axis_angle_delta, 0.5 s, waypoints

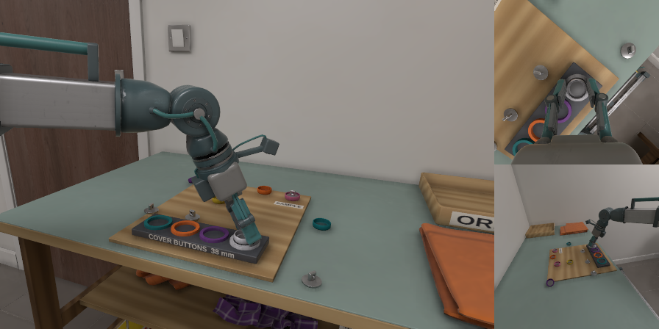R 604 483 52, 31 27 -91, 66 -75 0, 37. Camera 768 -1 320, -31 91 -28, 94 33 3

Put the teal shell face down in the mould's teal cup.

position: 0.0 0.0 -0.2; gripper: 4.8
